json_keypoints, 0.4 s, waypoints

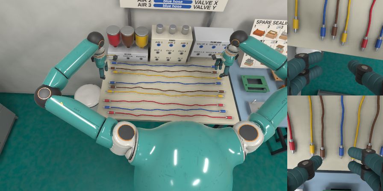R 487 -275 154, 0 -3 -100, 100 4 0, 37, tips 0 -28 146, 12 27 147, -12 27 147. L 472 362 160, 2 2 -100, -100 -5 -2, 36, tips 0 27 146, 12 -26 147, -12 -26 147. Base. Camera -137 175 951, 51 -3 -86, -2 -100 2
{"right": {"points": [487.0, -271.7, 273.9, 458.7, -276.0, 153.9, 515.6, -273.8, 153.9], "thumb": [0.0, -27.6, 145.7], "index": [11.5, 26.5, 146.7], "middle": [-11.5, 26.5, 146.7]}, "left": {"points": [469.1, 359.9, 279.5, 443.7, 360.7, 158.8, 500.1, 363.5, 160.2], "thumb": [0.0, 27.3, 145.7], "index": [11.5, -26.2, 146.6], "middle": [-11.5, -26.2, 146.6]}, "base": [0.0, 0.0, 0.000]}

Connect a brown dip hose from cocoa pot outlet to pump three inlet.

{"right": {"points": [486.2, -270.7, 274.5, 457.7, -275.2, 154.5, 515.0, -273.0, 154.5], "index": [11.5, 26.8, 146.9], "middle": [-11.5, 26.8, 146.9]}, "left": {"points": [468.0, 360.8, 279.6, 443.1, 361.5, 158.9, 499.1, 364.3, 160.4], "thumb": [0.0, 27.1, 146.0], "index": [11.5, -25.8, 147.0], "middle": [-11.5, -25.8, 147.0]}, "base": [23.3, -32.5, -0.029]}
